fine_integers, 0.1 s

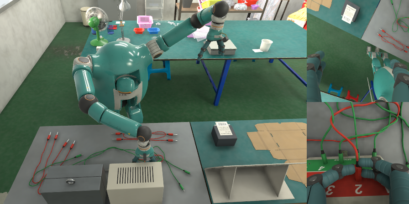R 608 -103 97, 7 -2 -100, 37 93 1, 5, tips 0 -12 128, 12 8 130, -12 12 130. L 398 382 522, 0 0 -100, 0 -100 0, 126, tips 0 75 145, 12 -74 147, -12 -74 147. Base. Camera 1158 -351 1052, -67 35 -65, 45 89 2
60788,-10296,9695,5833,30135,-37,517,0,-1223,12809,1152,827,12980,-1151,1181,13036,39781,38237,52176,31408,4,39,12610,0,7514,14544,1152,-7405,14655,-1151,-7405,14654,0,0,0

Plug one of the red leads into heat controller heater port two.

60704,-10228,9744,5849,30168,-45,0,0,476,11611,1151,-524,12081,-1151,-321,12086,39748,38238,52173,31409,3,40,12610,0,7514,14544,1151,-7406,14655,-1152,-7406,14655,-29,4,0
